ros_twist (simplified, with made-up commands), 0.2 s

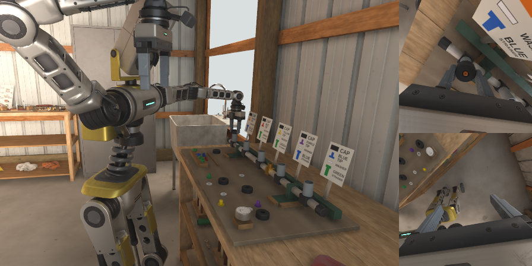R 256 -312 467, 0 0 -100, 0 -100 0, 110. L 380 661 147, 0 0 -100, 78 -63 0, 45. Base. Camera 482 -897 499, -19 95 -23, 98 21 2

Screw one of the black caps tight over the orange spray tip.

right_twist: {linear: {x: 0.000, y: 0.000, z: 0.000}, angular: {x: 0.00, y: 0.00, z: 0.00}}
right_gripper: {position: 0.110}
left_twist: {linear: {x: -0.001, y: 0.000, z: -0.041}, angular: {x: 0.00, y: 0.00, z: 0.00}}
left_gripper: {position: 0.035}
cmd_vel: {linear: {x: 0.000, y: 0.000}, angular: {z: 0.00}}
